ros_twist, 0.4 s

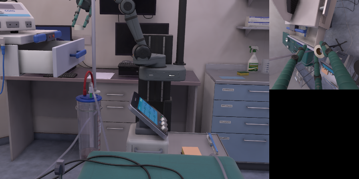R 457 -413 677, 70 -12 -71, -48 -80 -35, 57. Base. Camera 2117 -11 728, -97 -6 -24, -6 100 2

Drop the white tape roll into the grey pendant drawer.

twist: {linear: {x: 0.078, y: -0.013, z: -0.009}, angular: {x: 0.00, y: 0.00, z: 0.00}}
gripper: {position: 0.045}
cmd_vel: {linear: {x: 0.000, y: -0.001}, angular: {z: 0.000}}
